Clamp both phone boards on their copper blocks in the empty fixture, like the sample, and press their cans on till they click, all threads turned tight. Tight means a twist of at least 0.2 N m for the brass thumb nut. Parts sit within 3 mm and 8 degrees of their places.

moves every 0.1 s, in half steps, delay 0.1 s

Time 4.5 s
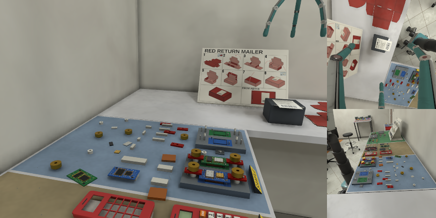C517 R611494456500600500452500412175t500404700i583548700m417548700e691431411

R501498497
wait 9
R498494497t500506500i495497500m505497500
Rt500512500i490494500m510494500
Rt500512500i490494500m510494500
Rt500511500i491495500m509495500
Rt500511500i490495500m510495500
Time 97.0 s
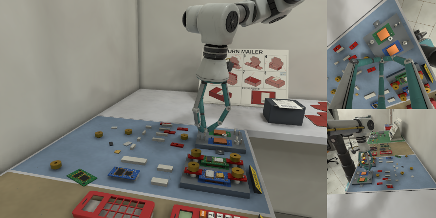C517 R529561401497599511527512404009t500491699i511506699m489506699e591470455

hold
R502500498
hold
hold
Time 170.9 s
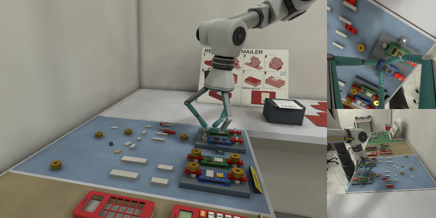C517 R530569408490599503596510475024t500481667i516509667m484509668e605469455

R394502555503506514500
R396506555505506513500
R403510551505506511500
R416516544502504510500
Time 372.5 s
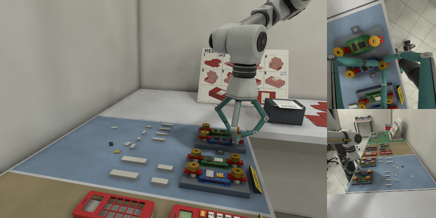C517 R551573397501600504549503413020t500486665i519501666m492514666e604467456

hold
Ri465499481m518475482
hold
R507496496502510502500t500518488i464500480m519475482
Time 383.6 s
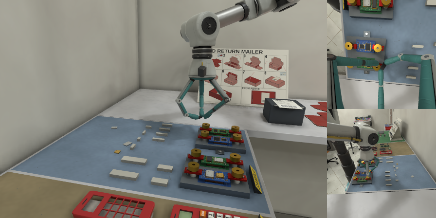C517 R532565413505599491415509552021t500485665i515507667m483508667e602458457

R571532513492438500500
R551544507494454501500
R530542504496474501500
R515530501498486500500
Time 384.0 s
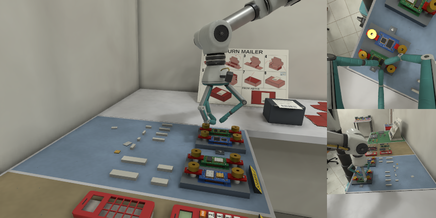C517 R542570414508599488404510526021t500485665i515507667m483508667e606455457

hold
R503506497
hold
hold
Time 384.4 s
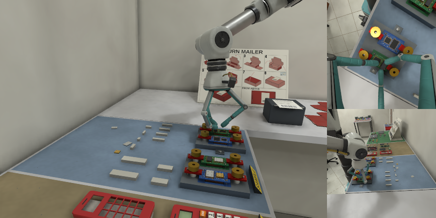C517 R543573415508599488403511522021t500485665i515507667m483508667e606456457

hold
hold
hold
R502498498
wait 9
R503500497
R503502497
R503504497
R503506495
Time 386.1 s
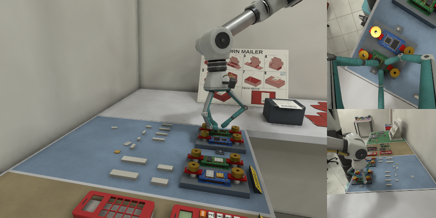C517 R543574415508599488403511522021t500485665i515507667m483508667e606456457

R501508496
R501508496
hold
hold
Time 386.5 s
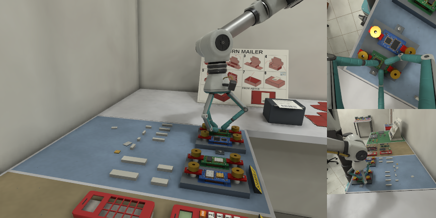C517 R543575415508599488403511522021t500485665i516507667m483508666e605457457

R502500498500502500500t500499501i497501499m503500500
Rt500496502i500503500m500501501
Rt500494502i502504500m499502501
R502498498m498503501
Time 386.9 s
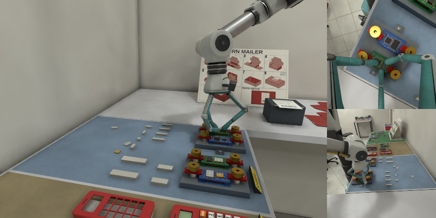C517 R543575415508599488403511522023t500483667i516508667m484508666e605457457

R502496498i502502501m497503502
R502494498m497503502
R502492498
R502488498
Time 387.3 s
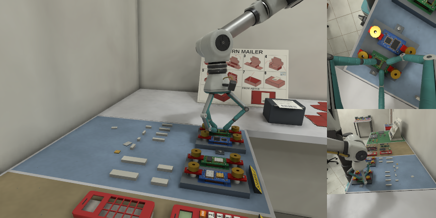C517 R543575415508599488403511523029t500479667i518511668m482511667e606457457

R502488498
R502488498i500499500m501499500
hold
R502494498
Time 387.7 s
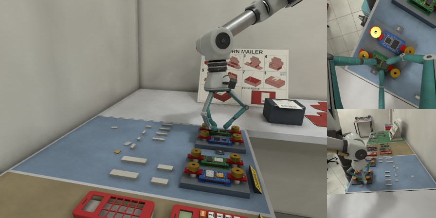C517 R543574415508599488403511523029t500479667i518511668m482511668e606456457

hold
hold
R499496496502500502500t500505501i495498500m505497500
hold
R497496497505500503500t500505500i495498500
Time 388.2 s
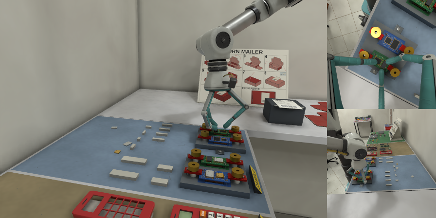C517 R543573415508599488403510523021t500483668i515509668m486508668e606456457

R498498498507500505500t500506500i495497500m505497500
R496498499510500506500t500506500i496497500
R494498499512500508500t500505500i495497500m505497500
R493496497512500508500t500506500i495497500m505497500
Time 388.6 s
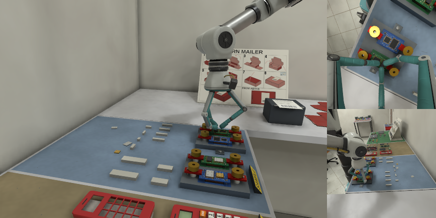C517 R542573415505600493403506523008t500490668i510505668m491505668e606456457

R495498497512500508500t500506500i495497500m505497500
R497502497510500506500t500505500i495497500m505497500
R497508497507500505500t500501499i499499499m501499499
R500514498505500503500t500504497i496498497m504498497
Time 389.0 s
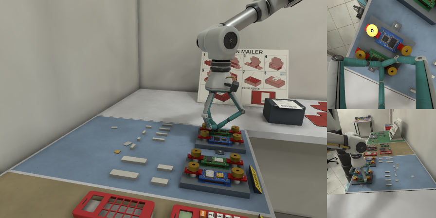C517 R541573416501600498403501523000t500494669i506503669m495503669e606456457

R500518498i496498497m504497497
R502522498t500504498
R500526498t500511494i487493492m513492492
R500530498t500518488i478488484m522487484
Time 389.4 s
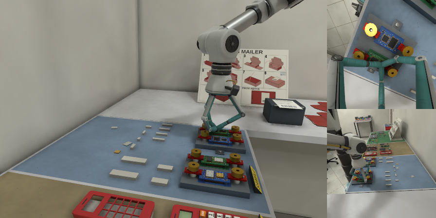C517 R541575416500600500403500523000t500496665i506503666m495503666e605458457

R500536498t500522485i473485480m527484480
Ri475485482m525485482
Rt500520488i475485484
Rm525485484
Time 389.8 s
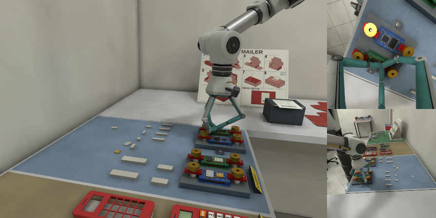C517 R541576415499600500403499523000t500498663i505503663m495503663e605458457

Rt500499505i498498504m502498504
hold
R502532500
R502530500i498499504
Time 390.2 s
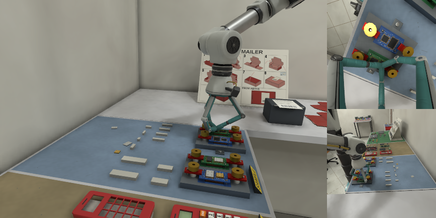C517 R540576416499600500403499523000t500497663i505503664m495503664e605458457

R502524500
R502508500
R502486500t500503500i493496498m507496498
R495464497499500496500t500501499i495497497m505497497
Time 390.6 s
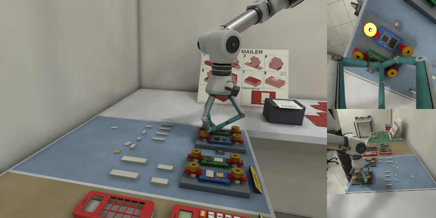C517 R540575416499600500403500523000t500496666i505504667m495503667e605458457

R480442492499502496500t500493500i503501499m497501499
R453430484499506494500t500484501i512507501m488507500
R420436473498512490500t500482502i515509502m485509501
R394456467496516484500e404558493
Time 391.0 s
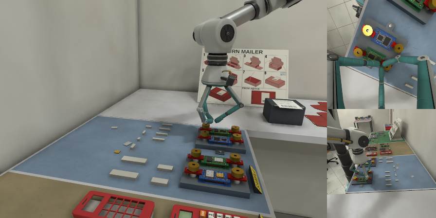C517 R536567415502600499403502525015t500485666i511507666m489507666e604457457

R375476463496520482500m494503501e375572483
R366488463496520480500
R362496462498520482500
R362496460498520482500
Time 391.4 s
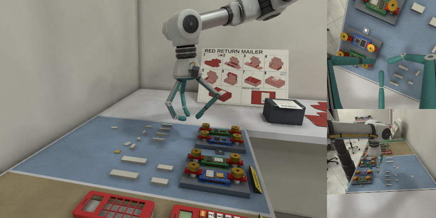C517 R516563409512599496407513535034t500476667i520512668m480512667e586468455

R362498460498522482500
R364498459500522482500
R364500461500522482500
R375506463500518484500
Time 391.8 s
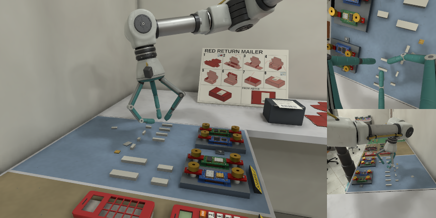C517 R494563403522597492415523546034t500476667i520512668m480512668e561478445

R390520468501516485500
R419538476502512489500
R447554485
R473554492502504498500
